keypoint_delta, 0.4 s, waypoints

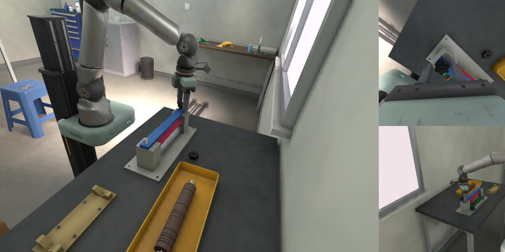R 5 341 703, 0 100 0, 41 0 -91, 47. Camera 1270, 5 53 85, 100 -10 0

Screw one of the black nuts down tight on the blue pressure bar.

R500500500463500459537500541
